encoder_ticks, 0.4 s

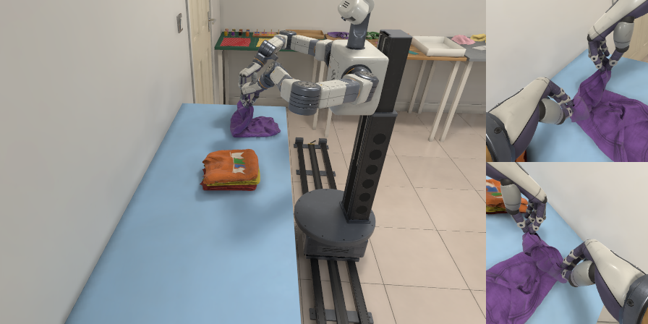R joints 88 56 -83 126 66 -58 53, 500 -110 168, 3 20 -98, 90 43 12, 0, tips 15 43 123, 21 55 125, 4 54 125, -12 51 121, -28 52 109. L joints 100 42 -97 125 57 -59 76, 496 31 168, 5 -20 -98, -92 37 -13, 0, tips 15 -42 124, 21 -56 126, 5 -54 125, -12 -49 121, -27 -51 109. Torso joints 601. Base. Camera 552 1505 816, -2 -84 -55, -100 1 1
3050,2691,1100,3476,2794,1390,2649,0,15,43,123,21,55,125,4,54,125,-12,51,121,-28,52,109,3185,2523,945,3468,2696,1374,2913,0,15,-42,124,21,-56,126,5,-54,125,-12,-49,121,-27,-51,109,601,0,0,2048

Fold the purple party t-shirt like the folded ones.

3091,2618,1118,3297,2924,1332,2529,0,16,47,122,21,52,124,4,54,124,-12,51,121,-28,52,109,3224,2489,949,3276,2908,1409,2689,0,16,-46,122,21,-49,124,5,-53,124,-12,-49,121,-28,-51,109,603,0,0,2048
